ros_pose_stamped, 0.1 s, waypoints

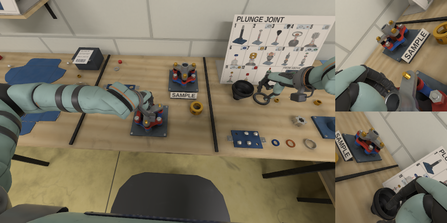R 459 -316 162, 0 0 -100, 94 34 0, 12, tips 12 22 105, 13 57 105, 6 36 62. L 413 100 102, 0 0 -100, -98 19 0, 29, tips 13 -17 105, 19 -59 105, 3 -59 105. Base. Camera 139 4 541, 51 4 -86, 6 -100 -1
right_pose: {position: {x: 0.4588, y: -0.3163, z: 0.1624}, orientation: {x: -0.575, y: -0.818, z: -0.002, w: 0.001}}
right_gripper: {position: 0.0121}
right_thumb: {thumb_x: 0.0123, thumb_y: 0.0217, thumb_z: 0.1046}
right_index: {index_x: 0.0126, index_y: 0.0565, index_z: 0.1052}
right_middle: {middle_x: 0.0056, middle_y: 0.0363, middle_z: 0.0619}
left_pose: {position: {x: 0.4134, y: 0.1000, z: 0.1024}, orientation: {x: 0.635, y: -0.772, z: 0.002, w: 0.001}}
left_gripper: {position: 0.0288}
left_thumb: {thumb_x: 0.0128, thumb_y: -0.0173, thumb_z: 0.1045}
left_index: {index_x: 0.0186, index_y: -0.0585, index_z: 0.1051}
left_middle: {middle_x: 0.0030, middle_y: -0.0589, middle_z: 0.1051}
base: {forward: 0.0000, left: 0.0000, turn_left: 0.000}

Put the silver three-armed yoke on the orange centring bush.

right_pose: {position: {x: 0.4588, y: -0.3165, z: 0.1625}, orientation: {x: -0.575, y: -0.818, z: -0.002, w: 0.001}}
right_gripper: {position: 0.0111}
right_thumb: {thumb_x: 0.0129, thumb_y: 0.0225, thumb_z: 0.1046}
right_index: {index_x: 0.0126, index_y: 0.0566, index_z: 0.1057}
right_middle: {middle_x: 0.0056, middle_y: 0.0363, middle_z: 0.0614}
left_pose: {position: {x: 0.4140, y: 0.1002, z: 0.1038}, orientation: {x: 0.635, y: -0.772, z: 0.002, w: 0.001}}
left_gripper: {position: 0.0140}
left_thumb: {thumb_x: 0.0142, thumb_y: -0.0337, thumb_z: 0.1006}
left_index: {index_x: 0.0176, index_y: -0.0483, index_z: 0.1027}
left_middle: {middle_x: 0.0037, middle_y: -0.0530, middle_z: 0.1032}
base: {forward: 0.0000, left: -0.0004, turn_left: 0.000}
